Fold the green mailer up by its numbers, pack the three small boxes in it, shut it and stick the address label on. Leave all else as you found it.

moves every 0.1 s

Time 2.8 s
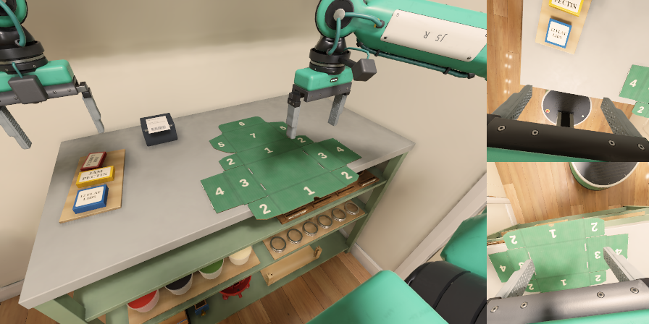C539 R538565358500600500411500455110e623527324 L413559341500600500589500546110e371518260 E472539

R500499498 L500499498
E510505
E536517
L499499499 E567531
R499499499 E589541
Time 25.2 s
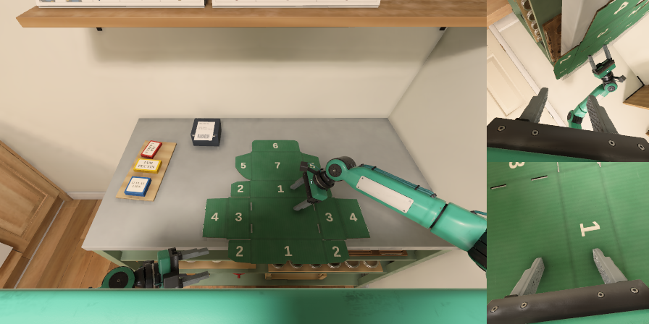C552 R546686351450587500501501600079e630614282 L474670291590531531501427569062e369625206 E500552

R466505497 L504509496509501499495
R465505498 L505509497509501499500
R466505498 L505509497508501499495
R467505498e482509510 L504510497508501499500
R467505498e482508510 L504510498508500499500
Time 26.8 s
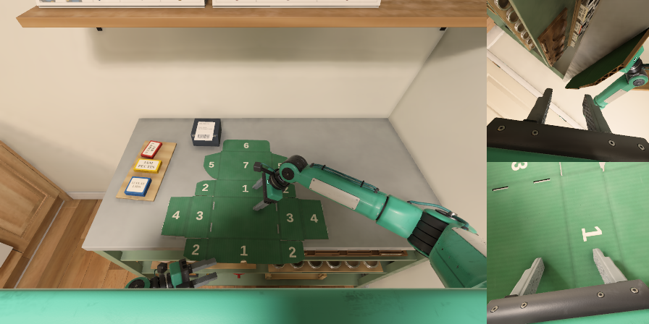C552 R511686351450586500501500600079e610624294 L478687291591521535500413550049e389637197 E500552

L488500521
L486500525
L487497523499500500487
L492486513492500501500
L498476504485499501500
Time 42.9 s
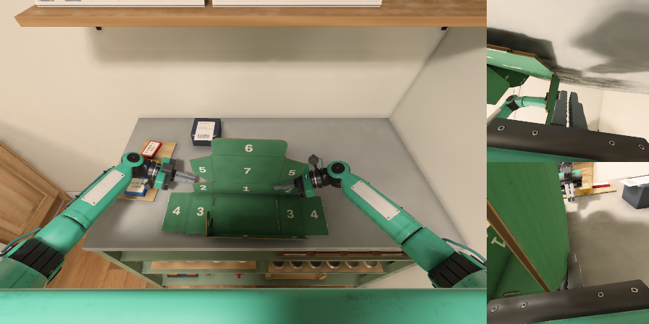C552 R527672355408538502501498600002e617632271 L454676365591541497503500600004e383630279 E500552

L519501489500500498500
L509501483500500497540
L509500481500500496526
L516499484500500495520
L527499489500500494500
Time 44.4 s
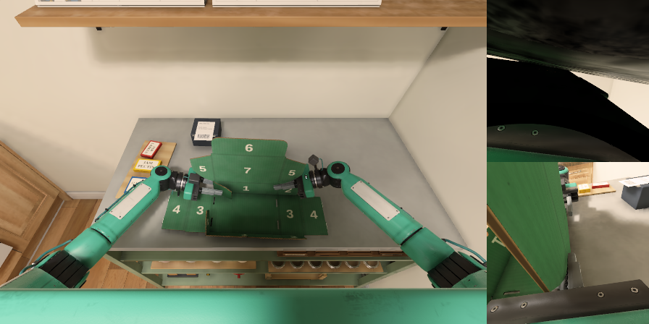C552 R527672355408538502502498600002e617632271 L479677357596526497503500600021e394639274 E500552

hold
hold
hold
hold
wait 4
L479497498500500502525
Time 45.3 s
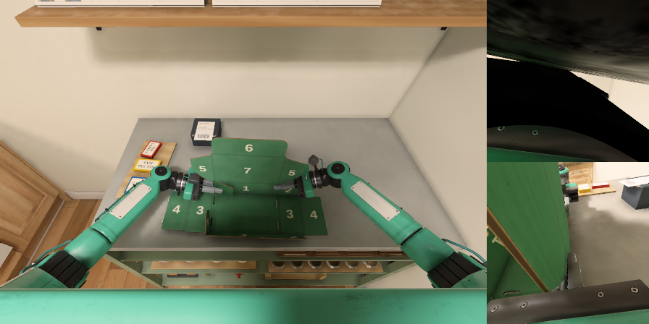C552 R527672355408538502502498600002e617633271 L479677357596526497503500600012e394639275 E500552

L459496497501501505540
L452496495502502506531
L458496492503503507511
L469493486506504508500
L480491481509507510500
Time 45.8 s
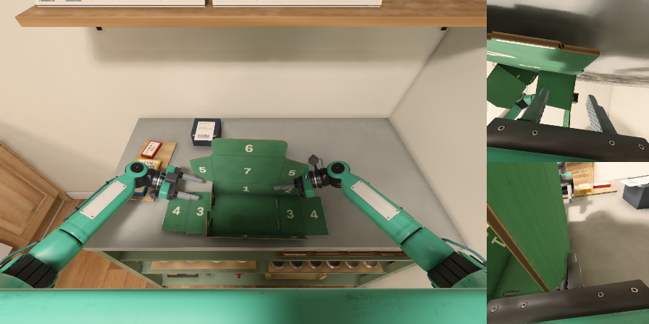C552 R527672355408538502501498600002e617632271 L458674353592538494508495600060e380632270 E500552

L485491477511508511500
L487490477512508511500
L488489477512509511500
L490490479511509510504e479481494
L495491483511509510500e483483498
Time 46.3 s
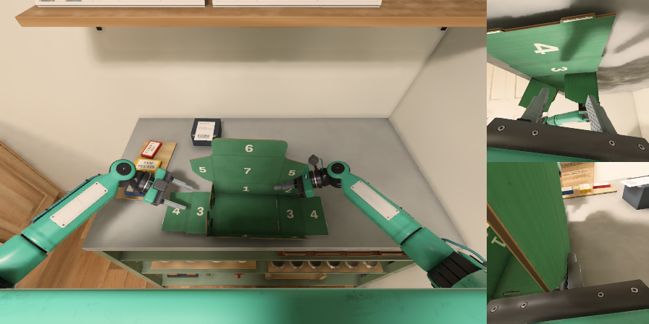C552 R527672355408538502501498600002e617633272 L451669342581558491526478594064e366623264 E500552

L500491488512509511503e490488501
L505491491512509511500
L508491494512508511504
L508491494512508511500
L507492493512509511504
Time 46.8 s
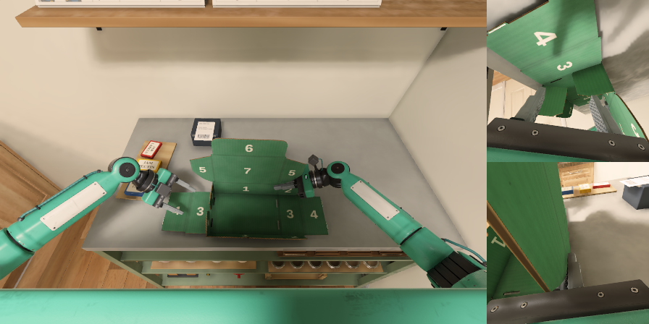C552 R527672355408538502501498600002e617633271 L453665337565575494547465581071e362617265 E500552

L507492494512509511500
L508492494512509511504
L508491494512508510500
L508491493511508510503
L508492493511509511500
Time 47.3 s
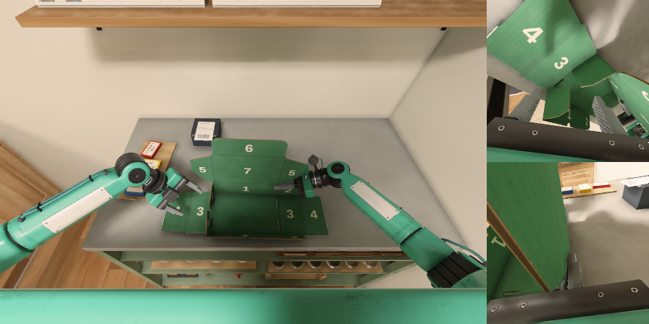C552 R527672355408538502501498600002e617633271 L457661334548588503567461563082e362615270 E500552

L508492494512509511503
L507493494512508511500
L507495495512508511500
L507499497512509511500
L507502499512509511500
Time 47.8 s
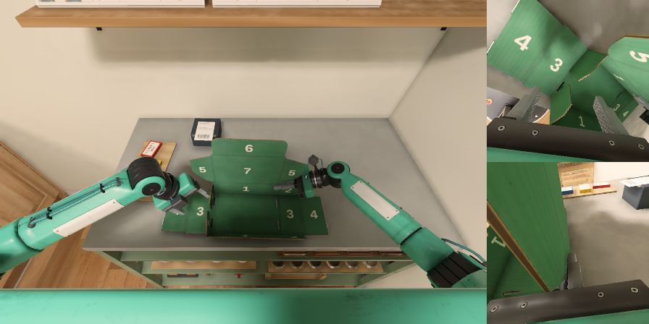C552 R527672355408538502501498600002e617633272 L461658332530594518584465541085e366616275 E500552

R500500499500500501500 L507505499512508510500
R500501500 L507506499512508510500
R500501500499500501500 L506506500512508511500
R500502500 L507505500512508511500
L507505500512509511500
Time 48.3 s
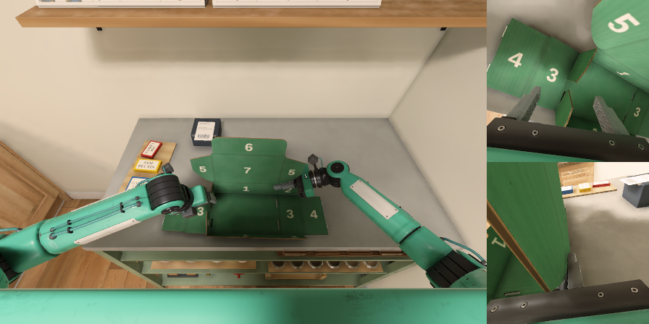C552 R527672356408538501501500600002e617632272 L465662332516592536595476519085e371620278 E500552

L506506500512509511500
L507506500512508511500
L507506500511508511500
L506508500511508510500
L505513501510507509500e507505503
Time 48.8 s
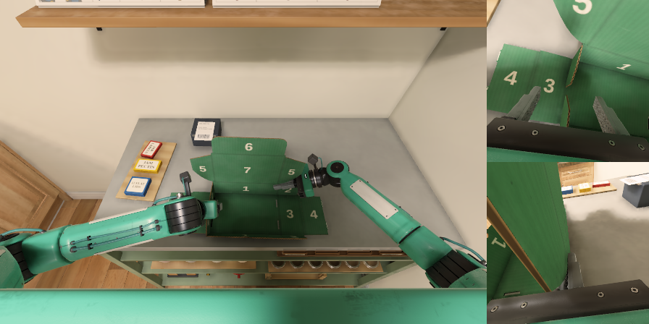C552 R527672356408538501501500600002e617632273 L468666333505584554600495499085e376624280 E500552

L504528501506504505500e506507499
L502540503503502502500e505509494
L500534509
L500521517
L501512521
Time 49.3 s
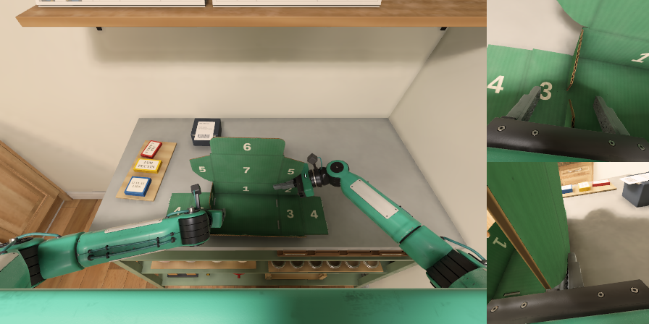C552 R527672356408539502502500600003e617632273 L469681338503581559600500495085e380627280 E500552

L501510521499499500475
L501512516
L501513508501500500460
L500510501502500500460
R500502498 L499508500502500501462
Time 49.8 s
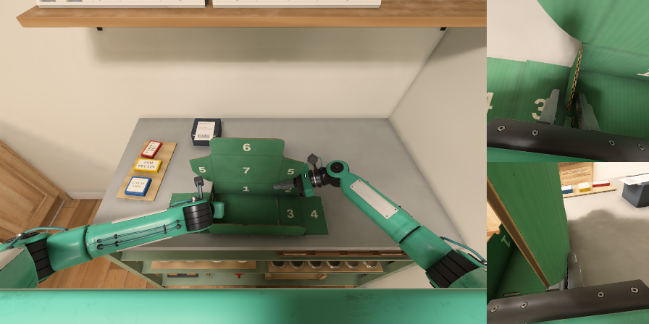C552 R527672356408539502502499600002e617632273 L470684345503582557600500495020e382627283 E500552

hold
L498509501
hold
hold
hold
R501502499500499501518 L499506501
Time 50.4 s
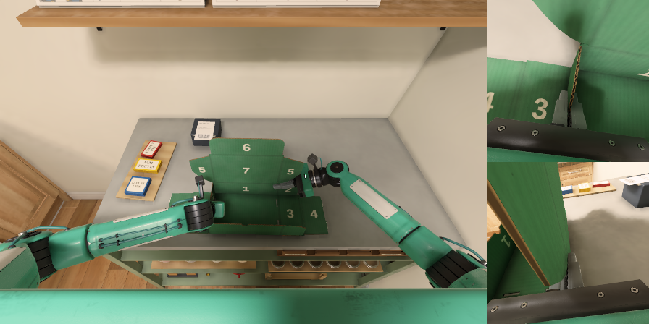C552 R527672356408538502502500600002e616633273 L470683345502582557600501495003e383627284 E500552

R504503499 L499503501
R521503498500500501500
R538500498500501501500
R546500498
R547501498500501501500
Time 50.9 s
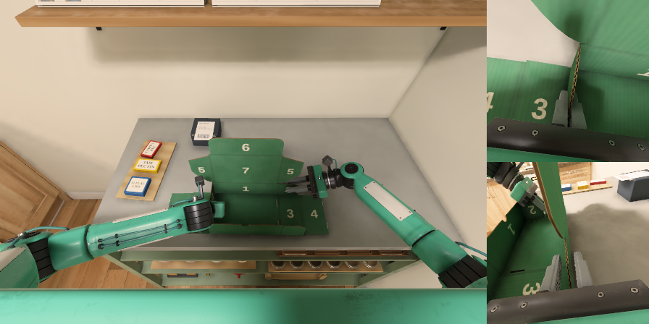C552 R541673355407538502502500600020e622630269 L470683345502582557600501495003e382627283 E500552

R545502498500501500500
R542502501500501499487
R524504513500500498500
R503506523500500497500
R483504518e487500520
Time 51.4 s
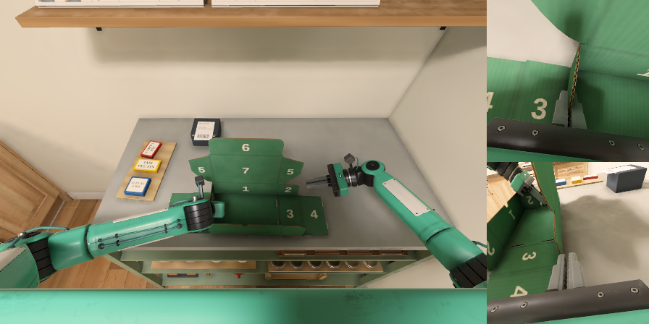C552 R558676360408539503503500600005e623628271 L470683345502582557600501495002e382627283 E500552

R472502506
R469501500500500499500
R470501498500500499526
R480501491500500501500
R489500484500500503540
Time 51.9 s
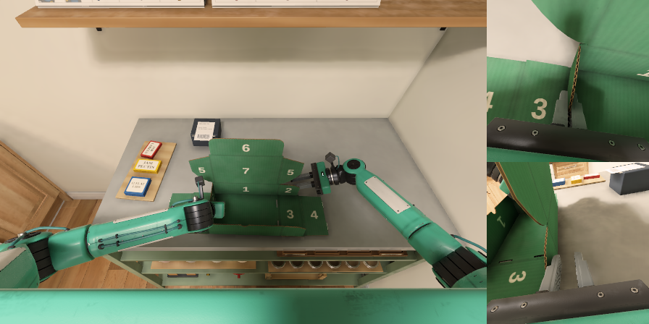C552 R544677360408540503503500600031e619630273 L470684344502582557600501495002e382628283 E500552

R490500483501500504526
R482500485501500505521
R471499490500500506500
R464499495500500506500
R461499501500500506500
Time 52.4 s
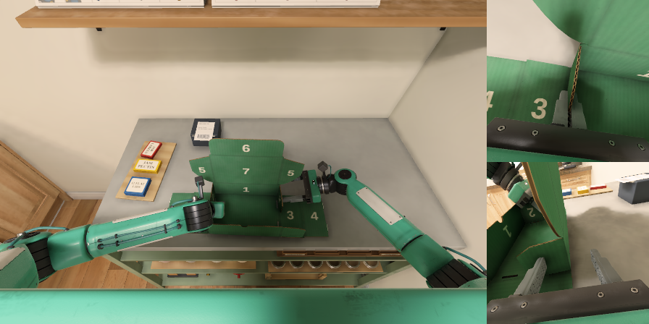C552 R532677354405531503503499600071e615636268 L470684345503582557600500495002e382627283 E500552

R465500504500500505500
R479499503500500503500
L498503500
R500499500
R501500500500500500460
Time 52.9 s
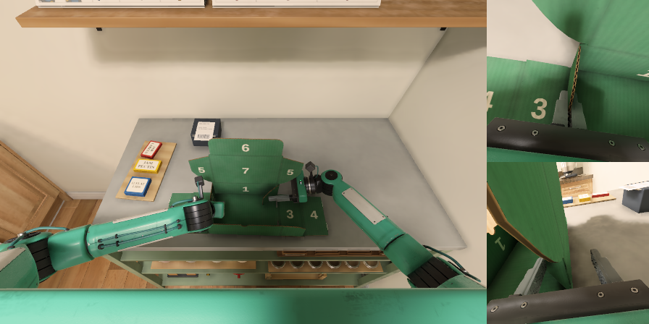C552 R523677356403526503503500600071e608639270 L470684345502582557600501495002e382627283 E500552

R500500500500500500460
R499499500500500500460
R500499500500500500470
hold
hold
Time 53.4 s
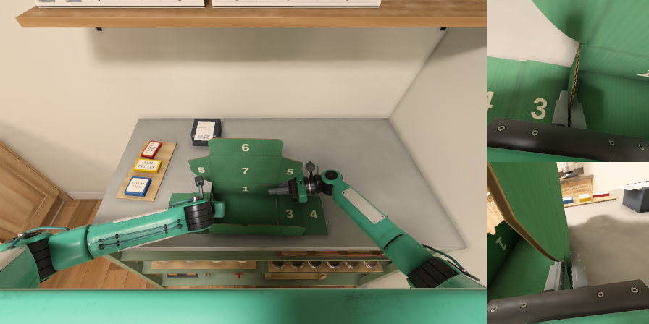C552 R523677356403525503503500600012e608639271 L470684345502582557600501496002e382628283 E500552

R503499499500501499525
R520498496500501497500
R538498492500500495539e527487492
R545498488500500493500e532483489
R542497483500500492486e533482484
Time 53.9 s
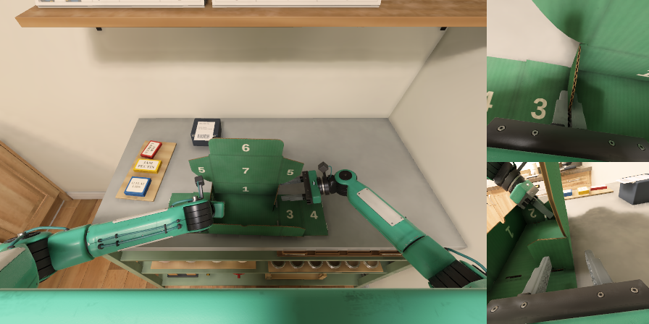C552 R536677353405533503504500600055e618634266 L470684345502582557600501495002e382627283 E500552

R534497471500500488500
R525499460500500484474
R521499455499500483500
R519499453499500482485
R518499453499500482500
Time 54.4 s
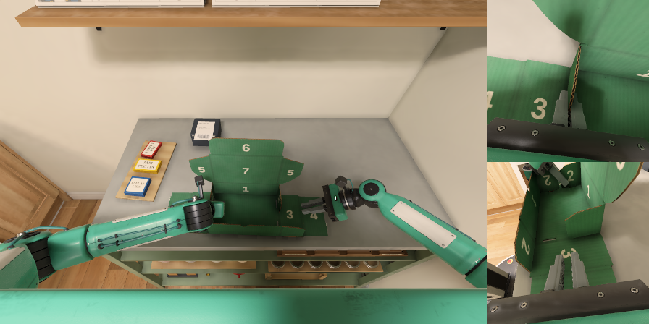C552 R551676332419558504504499600005e640617253 L470683345502582557600501495002e382627283 E500552

R517500452499499484500
R509501450499499491500
R498501451500500496500
R484501471500500499500
R474501491
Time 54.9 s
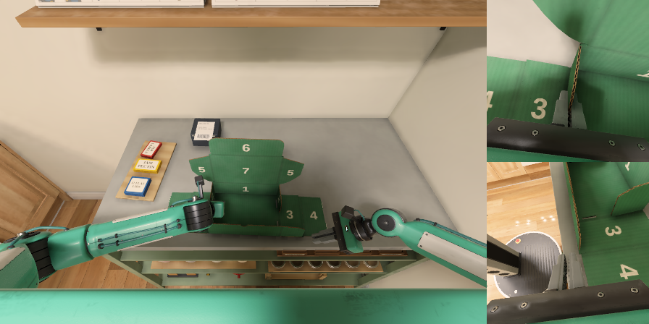C552 R554676309430571503504499600005e650604243 L470683345502582557600501495002e382627283 E500552

R468501500
R470501503500500500526
R480500509
R490500515500500500540
R490499517500500500526
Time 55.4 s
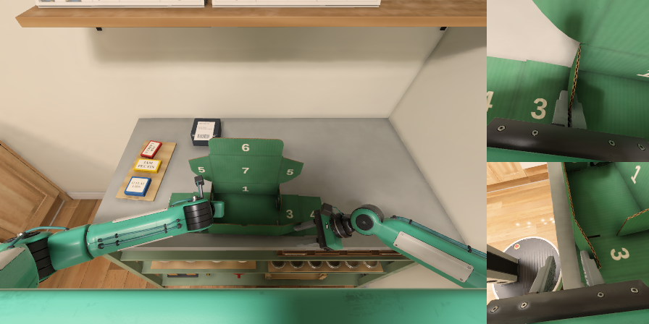C552 R542677312429571503503499600048e643614247 L469683345502582557600501496002e382627283 E500552

R483499515500500500523
R473499511
R465499506
R462499500
R465499496
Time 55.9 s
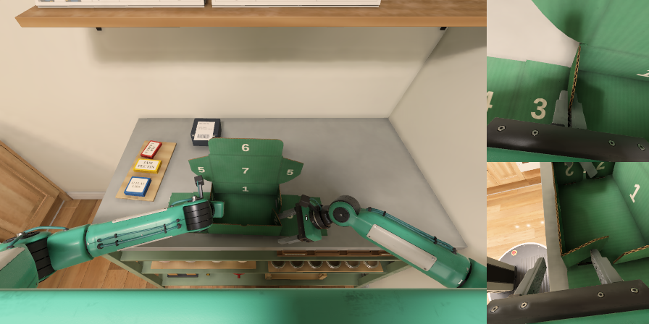C552 R527677317429571503504500600072e634624254 L470683345502582557600501495002e382627283 E500552

R479500495
R493499498
hold
R500499499500500500460
R500499499500500500460
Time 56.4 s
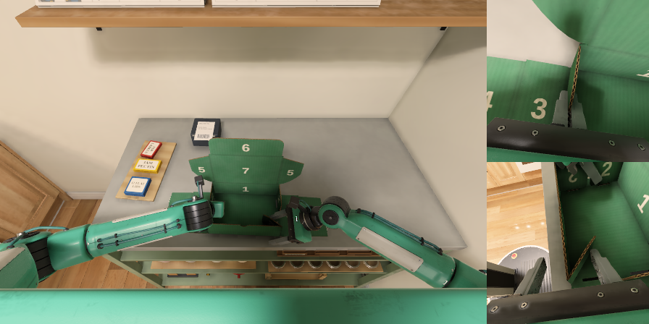C552 R521677316429571503504499600061e630627255 L470683345503582557600501494002e382627283 E500552

R499500499500500500460
R499500499500500500472
hold
hold
hold
hold
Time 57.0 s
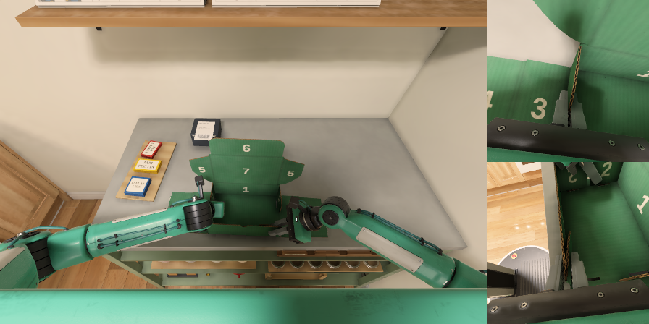C552 R521677316429571503504500600012e630627255 L470683345503582557600501494002e382627283 E500552

R519498500500500502525
R538498501500501503540e526475488
R546498502500502503540
R546497504500502503522
R547498508500501501500
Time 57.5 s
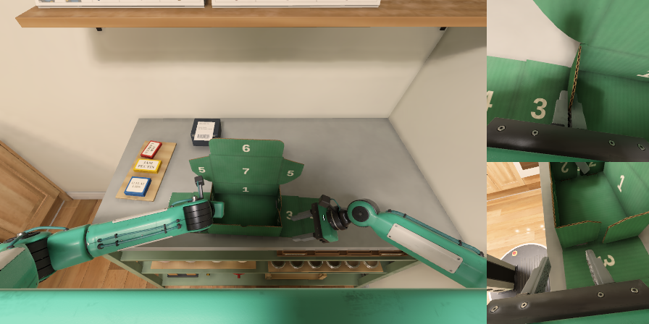C552 R543676318426567505506500600057e641616249 L470684345502582557600501495002e382627283 E500552

R547498513501500499497
R547498514500500498500
R548499514500500498497
R548499515500500498500
R547501516500500498500 L499503500502499499500
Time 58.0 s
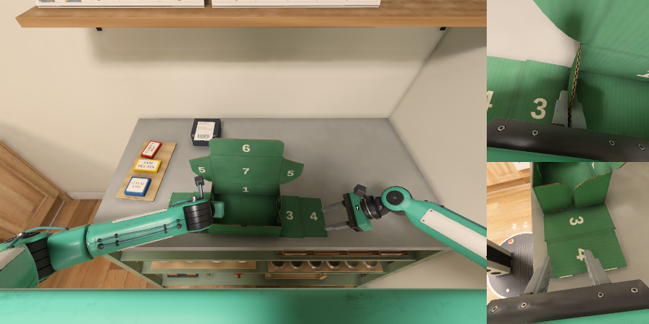C552 R570676326428569505506500600051e649605247 L470684345502582557600501495002e382627283 E500552

R535510517500500498500 L498503500502499495500
R519519516 L497503500502499491500e488496492
R503515510503497499500 L497503500502500489500
R491507503505495498500 L497502500502500489500
R482502500504496499500
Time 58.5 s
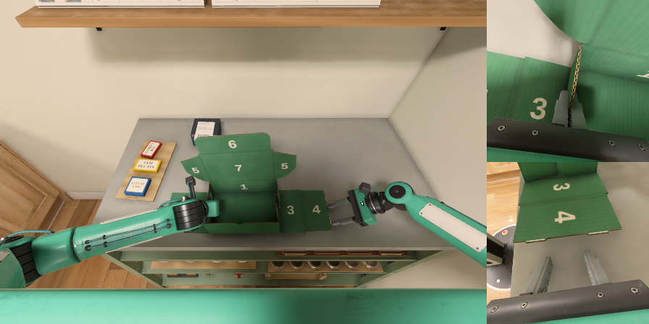C552 R575682332429571504501495600051e646609249 L469683345515581556599485495002e377625280 E500552

R478500500503498500500
R476499501
R477495501
R483486500 L499503500502500502500
R488477499501499499500 L500503500502500504500
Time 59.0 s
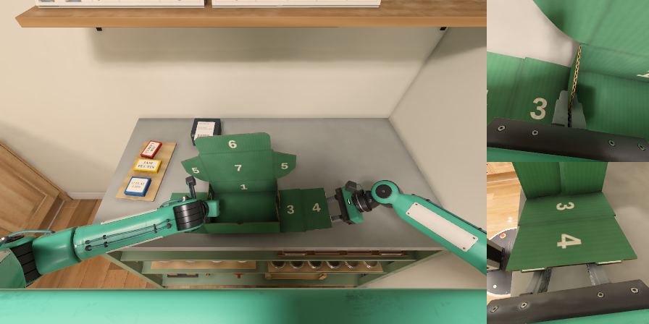C552 R564679333429571505500493600051e644612252 L469683345513582556599488495002e377625280 E500552

R486475499506494499500 L500503500503500506500
R480477500511489500500 L500503500503500507500
R478481501513487500500 L500503500503499507500
R479485500513487501500 L500503500503499506500
R480489500513487502500
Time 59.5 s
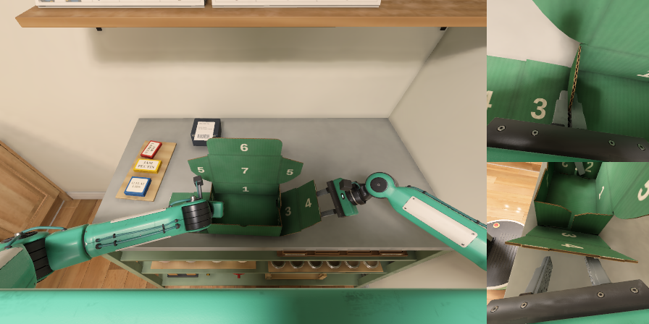C552 R554668333428569505480472594051e644611254 L470683345504582557600499494002e381627282 E500552

R480490500514487502500
R481492499514487501500
R482493500514487501500
R482496500514488501500
R482498500514488501500
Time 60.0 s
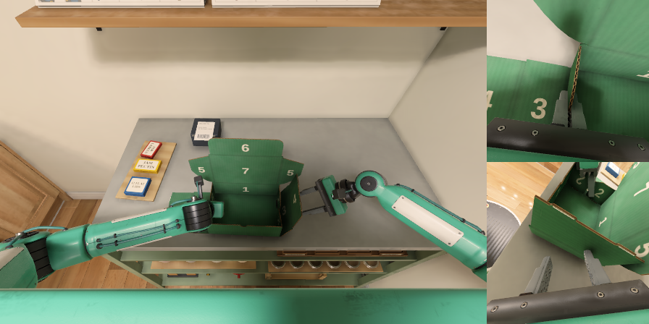C552 R545665334425566505460449576051e640615256 L470683345503582557600500495002e381627283 E500552

R483499499514488501500
R483499500514488500500e493506508
R481499500514488499500
R480500500514487499500
R478503501514488498500
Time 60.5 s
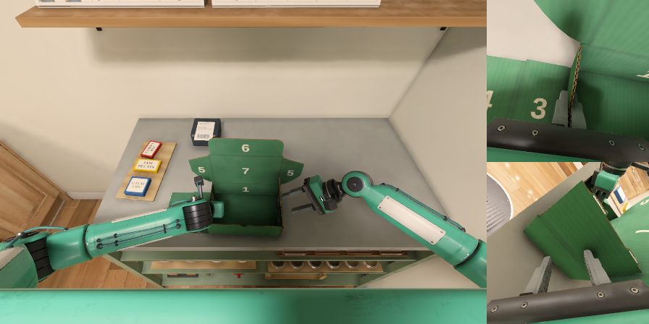C552 R535665334424565505445432548051e636620260 L470683345503582557600500495002e382627283 E500552

R476505500513488496500
R480505499510489491500 L498503500502499501500
R486505498508491487500
R490506499506492484500
R492506499505493483500
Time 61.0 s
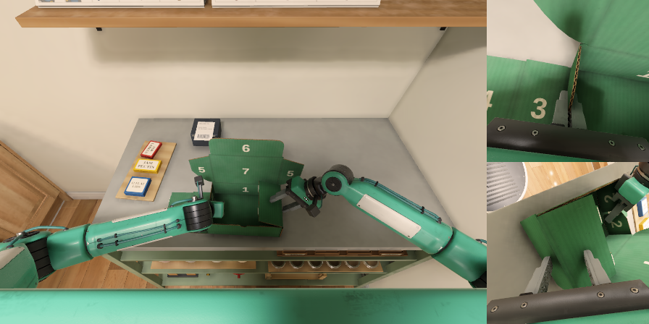C552 R528668335439579504424440525051e630622269 L469684345502582557600501495002e382627283 E500552

R495507500505493483500
R497508501505494483500
R498509502507494484500
R499509504509494484500
R500511506509495484500
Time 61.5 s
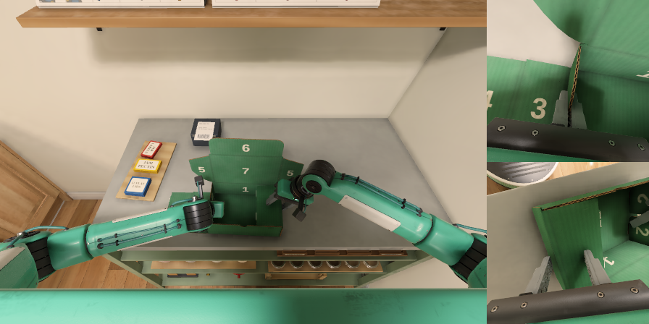C552 R527671337464593511408463508051e624622279 L469684345502582557600501495003e382627284 E500552

R500515508509496484500
R501514510510499484500
R502512511512502484500
R503512511513504485500
R503513512513505486497
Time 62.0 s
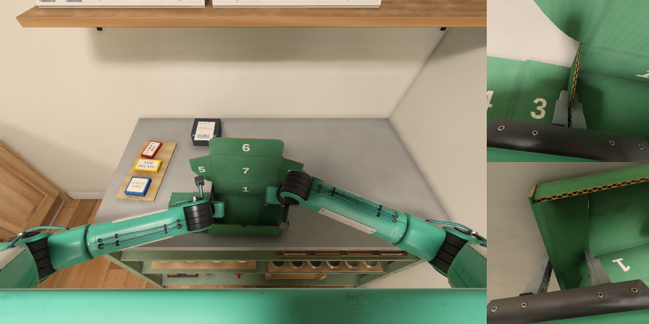C552 R528678342490595530401489502051e617626284 L470683345502582557600501495002e382627283 E500552

R504513513514505488500
R505512512515504490477
R506508502509502494500
R505504492503501498471
R505502491
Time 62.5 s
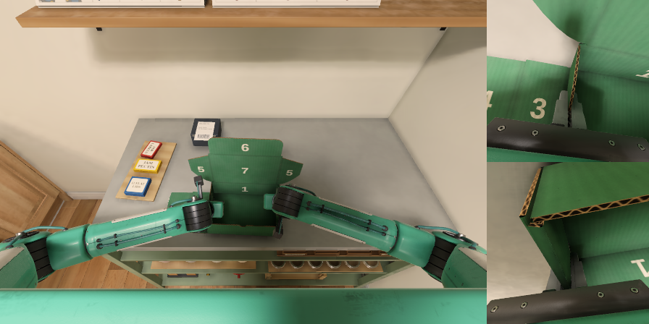C552 R531682344504589546400501506009e614629283 L469683345503582557600501494002e382627283 E500552

R499502493e503499499
R499502496
hold
hold
R499502497500499501509
hold
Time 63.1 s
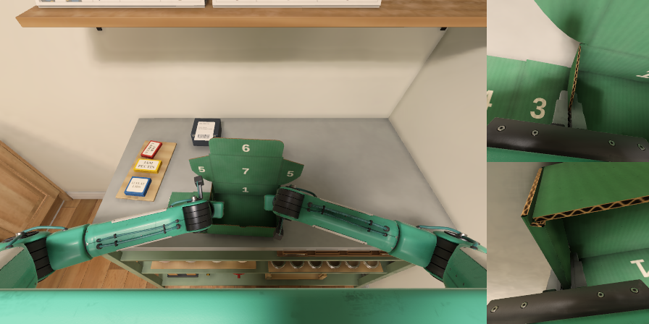C552 R531681344504589546400501507009e615628283 L470683345503582557600501494002e382627283 E500552

R499506497
R499513497
R499519497
R499522498
R499524499
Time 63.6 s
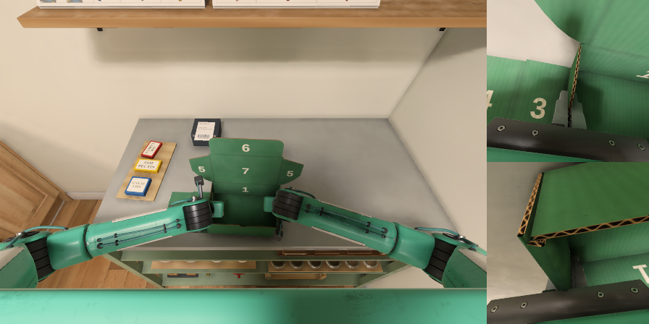C552 R531684344504589545400501507009e614629283 L470684346503582557600501494002e382627284 E500552

R499522499
hold
hold
hold
hold
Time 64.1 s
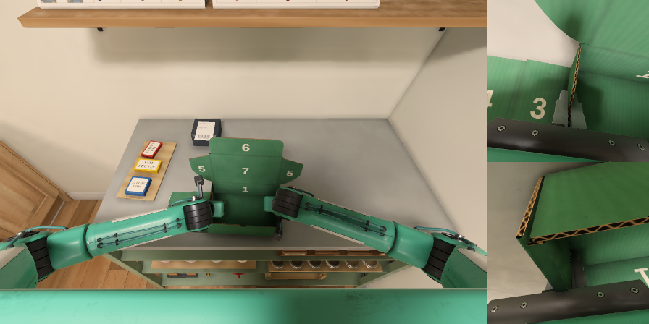C552 R531685344503590543400501507010e614630283 L470683346503582557600501494002e382627284 E500552

hold
hold
hold
hold
hold
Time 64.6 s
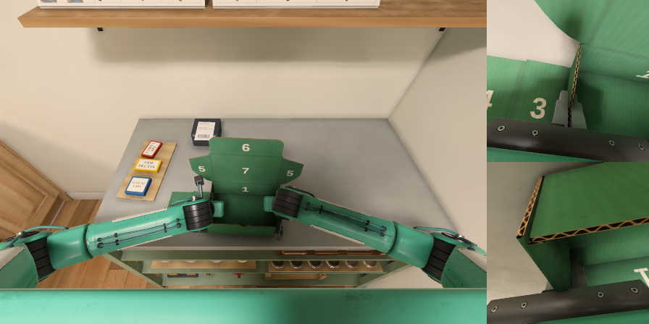C552 R531685344504590543400501506010e614630283 L470683346503582557600501494002e382627284 E500552

L501503500502499499518
hold
hold
hold
R499518501 L500501499
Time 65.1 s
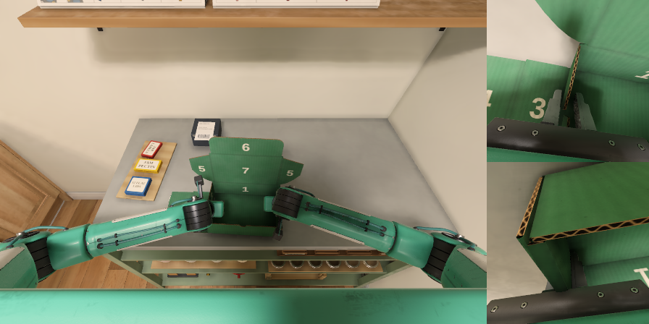C552 R531685344504590543400501506010e614630283 L470683346503582558600500495020e382627284 E500552

R499511501 L499485494
R499504501503500501490 L498466488e491492502
R499502501 L496455486501500500500e489487505
R500502501504500501500 L494455485499500500497e489486504
L489471490494501497500e484483500
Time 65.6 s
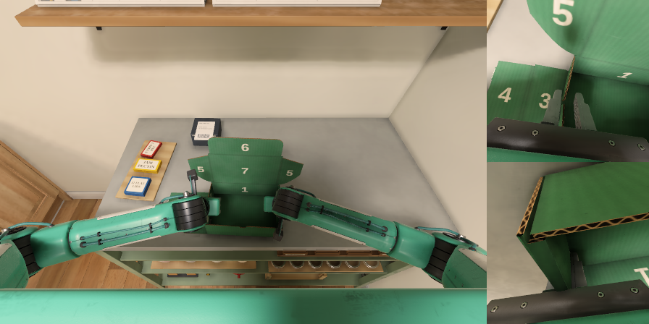C552 R531684343503590543400500506009e614629282 L468666339503582558600500495020e377622284 E500552

L483488496488503494500
L479497501486503493500
L478499502485503492497
L479499501485504492500
L479498500485504492500
